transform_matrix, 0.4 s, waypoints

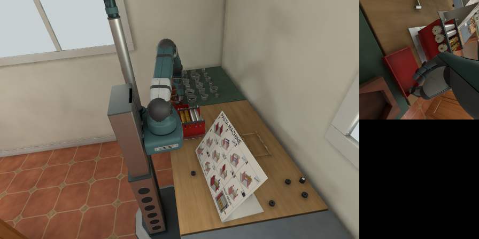R 206 468 84, -32 17 -93, 19 -95 -25, 16, tips 15 31 125, 24 62 126, 6 62 126. Base. Camera 46 -744 865, 11 78 -62, 98 -19 -8
matrix: 0.927 0.191 -0.323 0.206 0.257 -0.950 0.175 0.468 -0.274 -0.245 -0.930 0.084; gripper: 0.016; thumb: 0.015 0.031 0.125; index: 0.024 0.062 0.126; middle: 0.006 0.062 0.126
base: 0.000 0.000 0.000

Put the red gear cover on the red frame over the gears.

matrix: 0.945 0.130 -0.300 0.211 0.175 -0.976 0.129 0.464 -0.276 -0.175 -0.945 0.081; index: 0.024 0.063 0.126
